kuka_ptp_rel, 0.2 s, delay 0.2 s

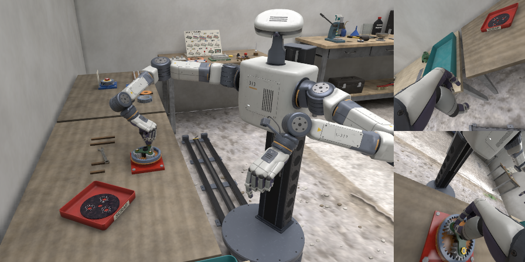R joints 97 57 -109 82 -50 91 66, 479 -331 84, 0 -1 -100, -69 72 -1, 0, tips 14 39 123, 17 51 124, 6 45 63, -10 43 56, -22 42 51. L joints 63 72 -55 126 64 -75 43, 493 277 163, 0 0 -100, -99 17 0, 32, tips 15 -14 124, 15 -79 126, 6 -43 74, -9 -40 66, -21 -39 60. Torso joints 613. Base. Camera 1109 682 705, -61 -67 -44, -74 67 -1

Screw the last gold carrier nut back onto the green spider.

R: PTP_REL {A1 1.13, A2 7.04, A3 -0.74, A4 8.27, A5 -4.81, A6 -14.26, A7 21.51}
L: GRIP(32.1)
